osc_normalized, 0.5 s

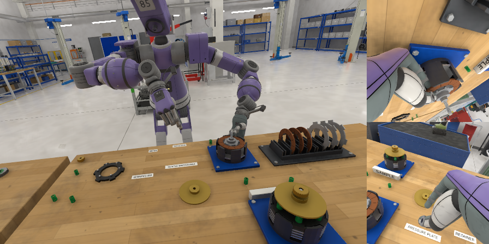R 532 47 169, 0 37 -93, 100 0 0, 9, tips 15 29 124, 15 64 126, 6 44 74, -10 40 66. L 490 261 65, 79 -59 18, -12 13 98, 2, tips 15 -32 124, 16 -56 124, 7 -43 68, -10 -40 62. Base. Camera 1115 47 440, -91 2 -41, 7 99 -9

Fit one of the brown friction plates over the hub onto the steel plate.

[0.000, 0.000, 0.000, 0.000, 0.000, 0.000, 0.81, 0.000, 0.000, 0.000, 0.000, 0.000, 0.000, 0.000, 0.000, 0.000, 0.000, 0.000, 0.000, -0.159, 0.092, 0.064, 0.000, 0.000, 0.000, 0.86, 0.000, 0.000, 0.000, -0.001, -0.002, 0.005, 0.000, -0.005, 0.019, 0.000, 0.000, 0.015, 0.000, 0.000, 0.000]
